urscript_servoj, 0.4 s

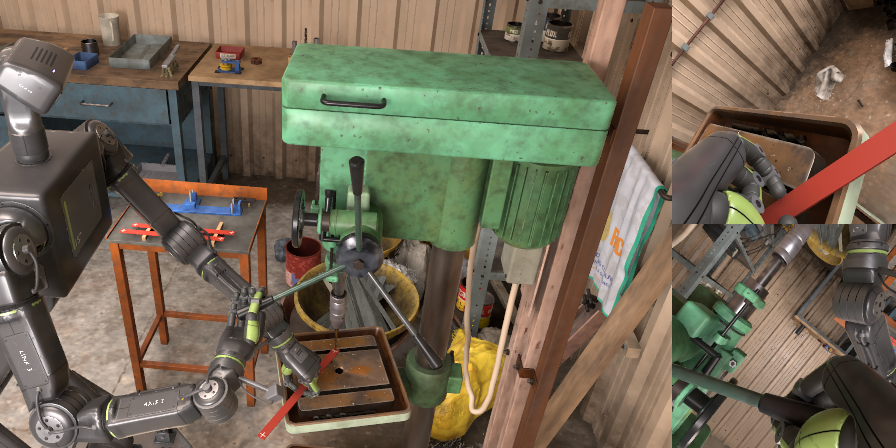R joints 16 20 -1 91 -59 75 -77, 477 -127 1076, 10 62 78, 14 76 -63, 0, tips 17 54 119, 19 61 126, 5 42 121, -12 46 119, -27 50 109. L joints 38 -2 -51 51 14 -45 19, 559 -32 696, 1 5 -100, -89 45 1, 7, tips 17 -31 107, 18 -61 108, 6 -45 63, -10 -43 56, -22 -42 51. Torso joints 446. Base. Camera 634 -1088 1864, -1 84 -54, 100 4 4
servoj([0.2822, 0.3506, -0.0246, 1.5944, -1.0290, 1.3140, -1.3361]) # right
rq_move(255) # right
set_thumb([0.017, 0.054, 0.119]) # right
set_index([0.019, 0.061, 0.126]) # right
set_middle([0.005, 0.042, 0.121]) # right
set_ring([-0.012, 0.046, 0.119]) # right
set_little([-0.027, 0.050, 0.109]) # right
servoj([0.6591, -0.0309, -0.8922, 0.8978, 0.2455, -0.7900, 0.3302]) # left
rq_move(235) # left
set_thumb([0.017, -0.031, 0.107]) # left
set_index([0.018, -0.061, 0.108]) # left
set_middle([0.006, -0.045, 0.063]) # left
set_ring([-0.010, -0.043, 0.056]) # left
set_little([-0.022, -0.042, 0.051]) # left
set_torso([0.446])
set_base([0.000, 0.000, 0.0000])

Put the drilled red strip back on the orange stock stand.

servoj([0.3408, 0.5906, -0.0770, 1.9559, -1.0716, 0.9887, -0.4733]) # right
set_thumb([0.019, 0.073, 0.108]) # right
set_index([0.020, 0.040, 0.117]) # right
set_middle([0.004, 0.041, 0.120]) # right
set_ring([-0.012, 0.044, 0.118]) # right
set_little([-0.028, 0.050, 0.109]) # right
servoj([0.6615, -0.0353, -0.8922, 0.8839, 0.2465, -0.7817, 0.3284]) # left
rq_move(255) # left
set_thumb([0.017, -0.035, 0.104]) # left
set_index([0.019, -0.054, 0.105]) # left
set_base([0.000, 0.000, 0.0001])
